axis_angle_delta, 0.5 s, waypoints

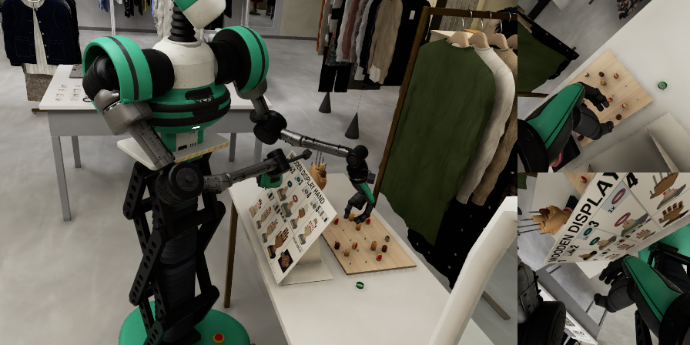R 100 292 260, -88 46 -12, 22 18 -96, 28, tips 15 25 124, 21 69 125, 4 68 125, -12 69 122, -28 71 109. L 388 424 151, -17 -36 -92, -55 -74 39, 28, tips 15 -25 124, 24 -69 125, 6 -69 125, -10 -40 66, -21 -39 59. Base. Camera 909 -697 937, -57 67 -48, 72 69 10

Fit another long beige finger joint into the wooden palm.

right position: 0.0 0.0 0.0; gripper: 2.8; thumb: 0.0 0.0 0.0; middle: 0.0 0.0 0.0; ring: 0.0 0.0 0.0; little: 0.0 0.0 0.0
left position: 4.7 4.0 -2.2; rotation: 0.84 0.06 0.53 21.3; gripper: 2.8; thumb: 0.0 0.0 0.0; ring: 0.0 0.0 0.0; little: 0.0 0.0 0.0
